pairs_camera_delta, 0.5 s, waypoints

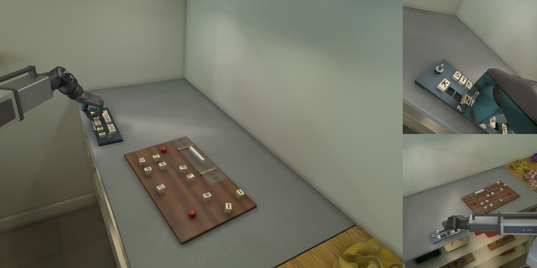R -457 -73 1209, -5 84 54, 89 -21 41, 2, tips 15 32 122, 15 65 122, 7 32 70, -8 28 65, -17 31 56. Base. Camera 654, 6 -84 -54

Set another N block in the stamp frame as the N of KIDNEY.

position x=+0 y=+3 z=+2 grip=-2 thumb thumb_x=+2 thumb_y=+9 thumb_z=-3 index index_x=+1 index_y=-8 index_z=-1 middle middle_x=+0 middle_y=+0 middle_z=+0 ring ring_x=+0 ring_y=+0 ring_z=-1 little little_x=+0 little_y=+0 little_z=+1
